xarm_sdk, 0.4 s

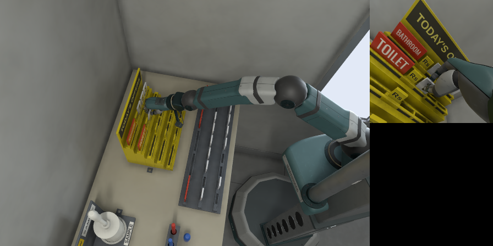R 432 669 158, 21 24 -95, 41 86 31, 0, tips 16 39 124, 17 58 126, 6 45 62. Base. Camera -200 691 1245, 45 -13 -88, -22 -98 3
arm.set_servo_cartesian([432.0, 668.9, 158.0, 162.0, 4.6, 153.2])
arm.set_gripper_position(0)
arm.move_thumb(15.6, 38.6, 124.0)
arm.move_index(16.9, 57.6, 125.8)
arm.move_middle(6.5, 45.2, 62.4)
base.move(0.0, 0.0, 0.0)

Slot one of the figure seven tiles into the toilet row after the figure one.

arm.set_servo_cartesian([431.6, 668.8, 164.7, 161.9, 4.6, 153.3])
arm.set_gripper_position(90)
arm.move_thumb(15.6, 29.0, 124.0)
arm.move_index(15.9, 65.0, 124.7)
arm.move_middle(6.5, 44.0, 68.5)
